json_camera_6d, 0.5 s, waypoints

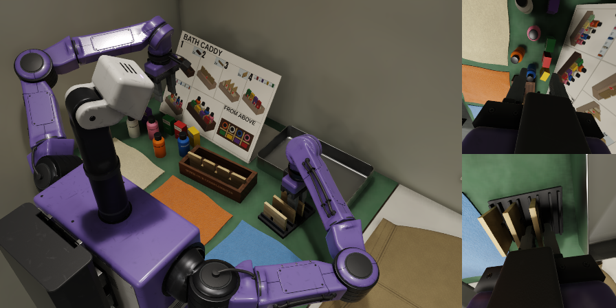R 185 141 1292, 0 71 70, 74 -48 48, 20. L -205 -189 1415, 0 71 70, 64 -54 54, 45. Base. Camera 1062, 0 -71 -70
{"right": {"position": [0.185, 0.141, 1.292], "rotation": [-0.677, -0.513, 0.528, 0.736, -0.476, 0.481], "gripper": 0.020}, "left": {"position": [-0.205, -0.189, 1.415], "rotation": [-0.765, -0.452, 0.459, 0.644, -0.539, 0.543], "gripper": 0.045}, "base": [0.000, 0.000, 0.000]}

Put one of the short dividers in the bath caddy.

{"right": {"position": [0.185, 0.142, 1.294], "rotation": [-0.677, -0.513, 0.528, 0.736, -0.477, 0.480], "gripper": 0.000}, "left": {"position": [-0.205, -0.189, 1.415], "rotation": [-0.765, -0.452, 0.459, 0.644, -0.539, 0.543], "gripper": 0.045}, "base": [0.000, 0.000, 0.000]}
